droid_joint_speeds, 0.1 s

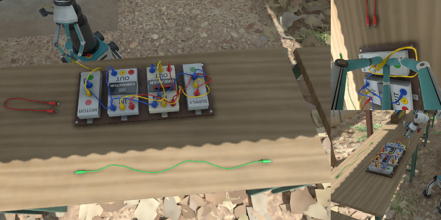R joints 112 53 -102 129 77 -106 -23, 558 -301 154, 25 -42 -87, -3 90 -44, 5, tips 0 -15 199, 5 4 199, -4 4 198. Torso joints 276. Base. Camera 1236 -495 876, -30 32 -90, 76 65 -2

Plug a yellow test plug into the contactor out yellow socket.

[0.34, -0.54, -0.67, -0.15, -0.16, 0.16, -1.14, 0.97, 0.000, 0.000, 0.000, 0.000, 0.000, 0.000, 0.000, 0.000, 0.000, 0.009, 0.000, 0.000, 0.00]
